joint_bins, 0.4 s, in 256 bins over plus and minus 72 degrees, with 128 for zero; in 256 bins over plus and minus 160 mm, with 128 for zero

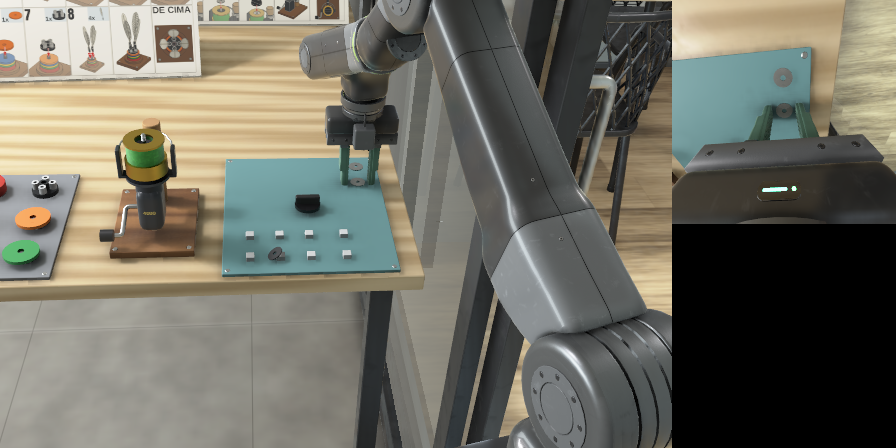R joints -6 65 53 0 62 17, 728 1 12, 0 0 -100, -20 -98 0, 33. Torso joints 502. Base. Camera -300 379 734, 76 -25 -60, -29 -96 4

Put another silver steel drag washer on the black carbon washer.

128 128 128 128 128 128 56 128 128 128 128
